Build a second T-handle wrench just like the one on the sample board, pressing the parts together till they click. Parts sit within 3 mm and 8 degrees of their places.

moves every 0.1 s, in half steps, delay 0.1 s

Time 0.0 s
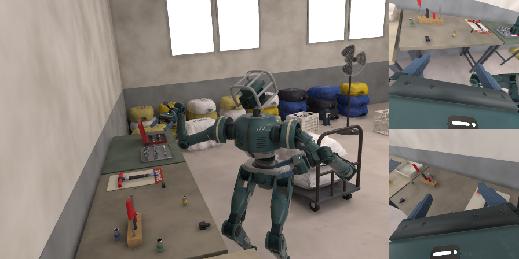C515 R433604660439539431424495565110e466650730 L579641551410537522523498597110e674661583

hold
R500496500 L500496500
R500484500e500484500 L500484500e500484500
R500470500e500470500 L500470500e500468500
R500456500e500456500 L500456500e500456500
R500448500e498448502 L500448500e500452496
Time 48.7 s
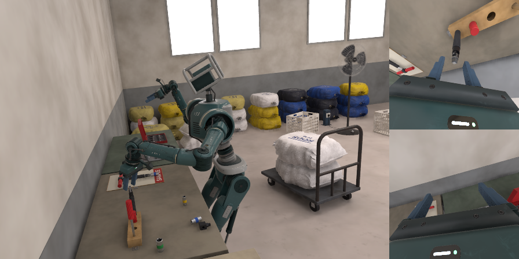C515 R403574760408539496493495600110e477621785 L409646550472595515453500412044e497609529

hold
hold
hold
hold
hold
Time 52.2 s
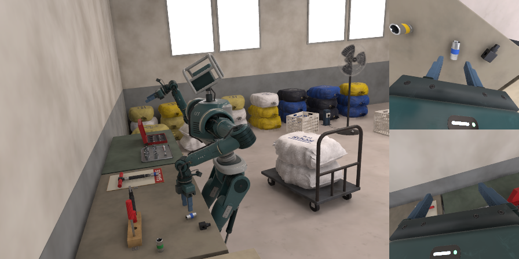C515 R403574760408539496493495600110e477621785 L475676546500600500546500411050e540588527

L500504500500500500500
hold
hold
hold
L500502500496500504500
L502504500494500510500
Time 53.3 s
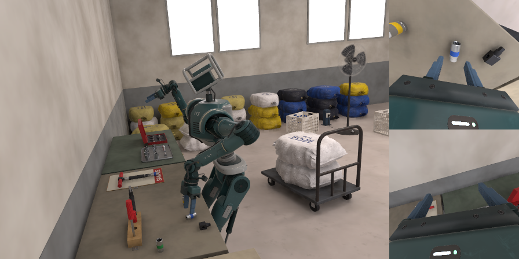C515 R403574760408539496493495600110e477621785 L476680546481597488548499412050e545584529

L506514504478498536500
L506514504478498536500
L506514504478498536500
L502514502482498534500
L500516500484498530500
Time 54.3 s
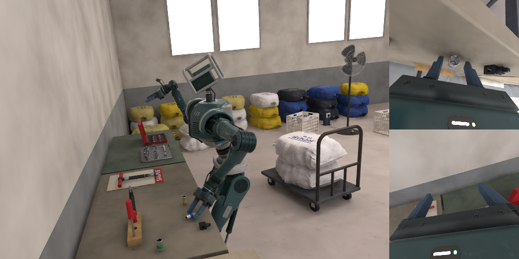C515 R403574760408539496493495600110e477621785 L478688547437568462551499414050e540594527

L500502500500500500460
L500500500500500500460
hold
hold
hold
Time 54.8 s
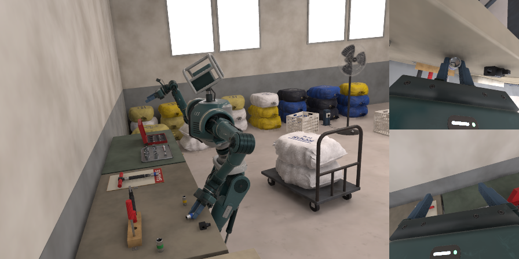C515 R403574760408539496493495600110e477621785 L478688547436566461551499414023e539595527

hold
L500496500500500498500
L500494500502500494500
L500490500508500486500
L500486500514500476500
L502486500520500468500
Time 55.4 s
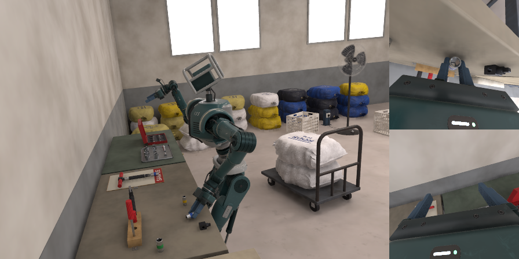C515 R403574760408539496493495600110e477621785 L478687547440571463551499414023e541592527

L502488502522500464500
L502490502522500462500
L502490502522500462500
L502490502524500462500
L504492502526500458500
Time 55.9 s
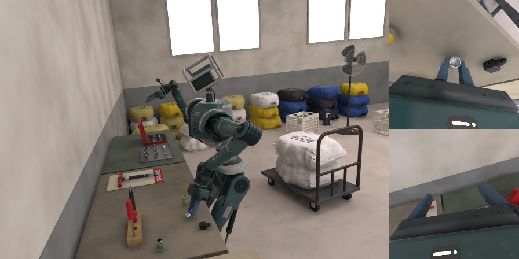C515 R403574760408539496493495600110e477621785 L478684547466591477551498414023e546585530

L504492502528500454500
L504494504528502454500
L502494504530502454500
L502496504530500452500
L502498504530500452500
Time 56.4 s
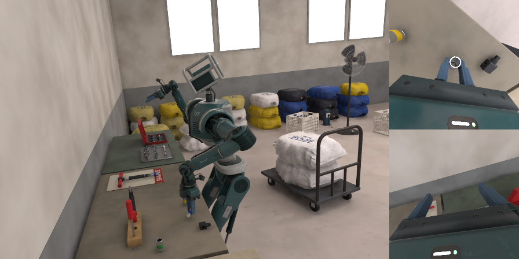C515 R403574760408539496493495600110e477621785 L479682547505600501550498414023e539590527

L502500504528500452500
L502498502528500452500
L502498502526500454500
L500498500524502460500
L500498500518502470500
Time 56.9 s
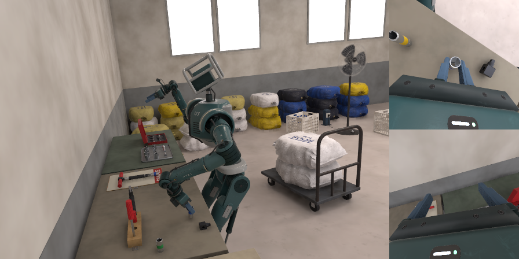C515 R403574760408539496493495600110e477621785 L479681548546585525550499413023e522604525

L500498500510500482500
L500498500504500492500
hold
hold
hold
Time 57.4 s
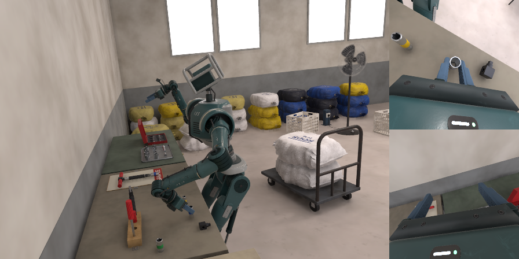C515 R403574760408539496493495600110e477621785 L479681548559574532549499413023e515610526

hold
L502500498
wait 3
L500504500
L500508500
L500510500
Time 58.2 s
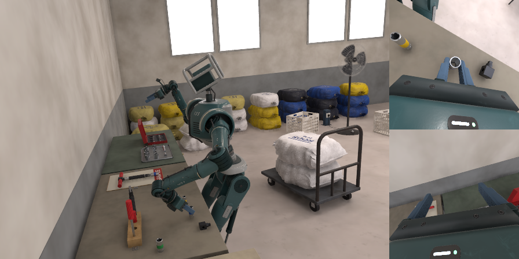C515 R403574760408539496493495600110e477621785 L479681548559574532549499413023e515610526

L500510500500500500521
hold
hold
hold
hold
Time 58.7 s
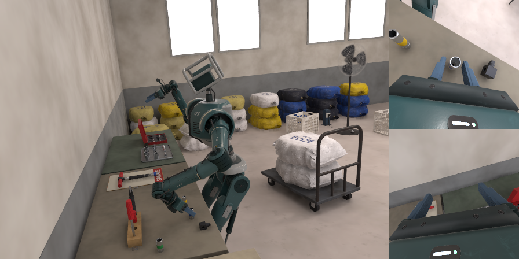C515 R403574760408539496493495600110e477621785 L479683548559574532549499413043e515610526

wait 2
L500500500496500504500
L500502500492500512500
L500502500488500524500
L498504500482500534500
L498506498476500540500
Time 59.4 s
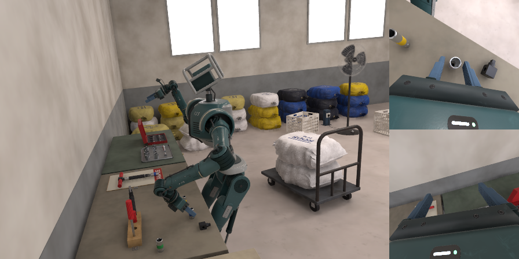C515 R403574760408539496493495600110e477621785 L479684548552581528549499413044e519608525

L498508498474500546500
L498506498474500548500
L498506498474502548500
L496506498474502548500
L496504498474500548500
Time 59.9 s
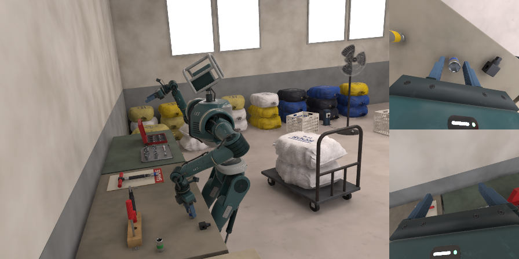C515 R403574760408539496493495600110e477621785 L479685547515599507549499413044e534594526

L496504498476500546500e542464514
L496504498480500540500
L496502498484502528500
L498500500490502518500
L498500500
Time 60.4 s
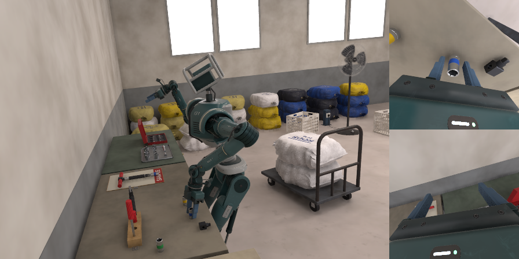C515 R403574760408539496493495600110e477621785 L478686547478597488548500412044e543586528

hold
hold
L498500498
L496500500500500500460
L496500500500500500460
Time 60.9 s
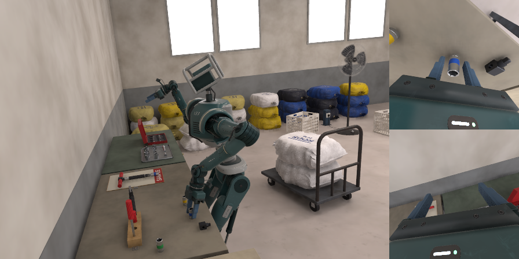C515 R403574760408539496493495600110e477621785 L478686547474596487548500412043e544585529

L498500500500500500462
hold
hold
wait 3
L500490500
L496474500
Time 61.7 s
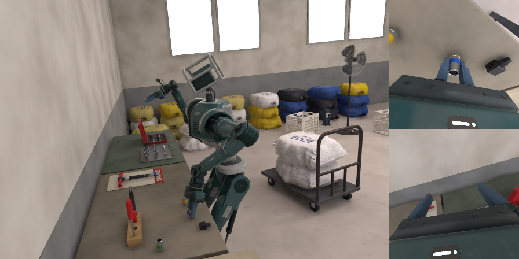C515 R403574760408539496493495600110e477621785 L477686547474596486548500412023e543586529

L486452500500504500500
L470434500498508500500
L448424502500512500500
L428420500500514498500
L414420501500514498500
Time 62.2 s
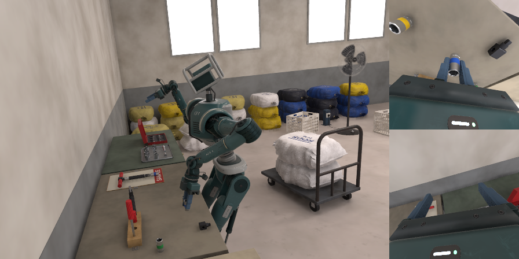C515 R403574760408539496493495600110e477621785 L471673547474596488543500410023e546583530

L410422503500514500500
L408424503500512500500
L404426503500510500500
L402428503500510500500
L400432503500510500500
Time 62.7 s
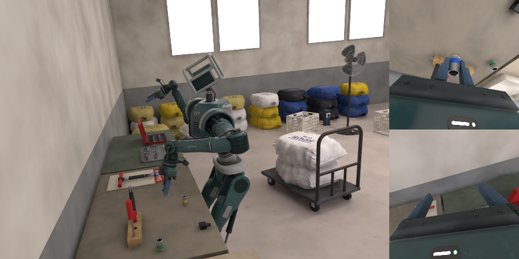C515 R403574760408539496493495600110e477621785 L447653548474596491533500405023e531594525

L398434503500510500500
L398440503498510502500e392526509
L398448503498512502500
L406460503498512502500
L426482503500510502500
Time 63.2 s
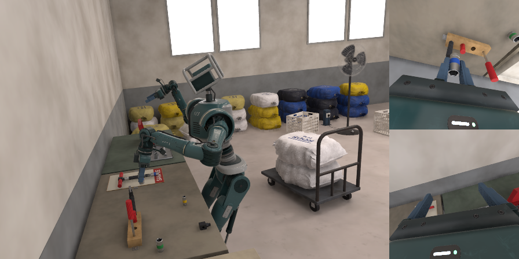C515 R403574760408539496493495600110e477621785 L421636549473596494523500403023e503604526

L452502500500506502500
L476514500500504502500
L492516500
hold
hold
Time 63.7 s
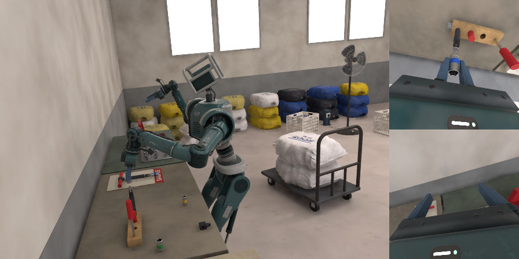C515 R403574760408539496493495600110e477621785 L409636549472596495517500401023e493606530

hold
L500502500
L500506500
L500510500
L500514500
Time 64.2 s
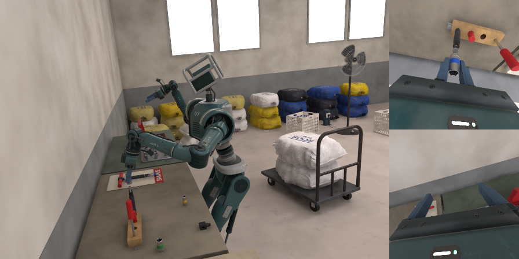C515 R403574760408539496493495600110e477621785 L409637549472596495517500401023e493606530

L498516500500498500500
L498516500
L500514500500496500500
L500512500
L500510500500502500500
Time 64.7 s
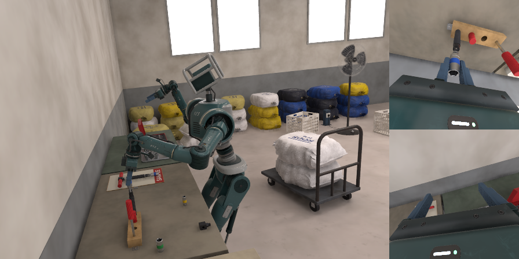C515 R403574760408539496493495600110e477621785 L409641549472596495519500402023e493607530

L500510500500510500500
L500510500500514500500
L500512500500514498500
L500512500500510498500
L500512500500506498500
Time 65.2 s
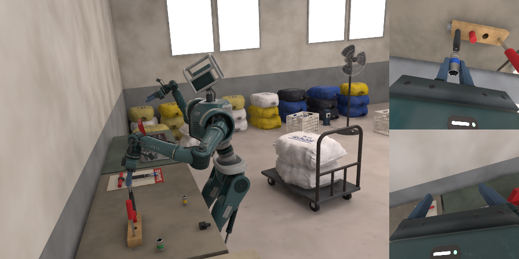C515 R403574760408539496493495600110e477621785 L409641549471596497511500401023e494607529

hold
hold
hold
L500512500500504498500
L500514500500508498500
L500516500500514498500
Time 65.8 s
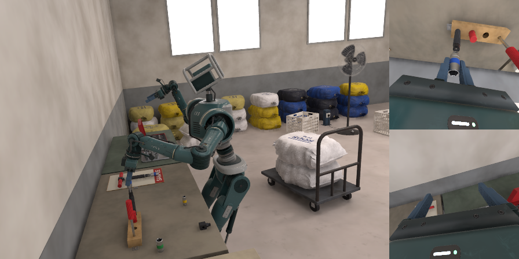C515 R403574760408539496493495600110e477621785 L409641549471596498508500400023e494608529

L500518500500518498500
L500520500500516498500
L500522500500514498500
hold
hold
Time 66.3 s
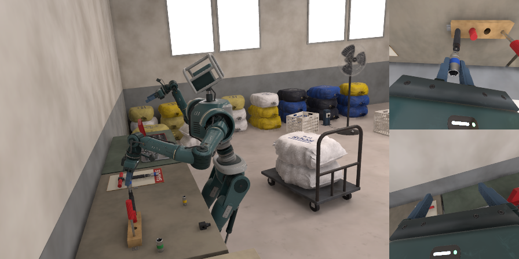C515 R403574760408539496493495600110e477621785 L409641549470595501496500400023e495608529

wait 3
L500522500
L500522500498502496500
L500524500496502496500
L500526500494502496500
L500528500
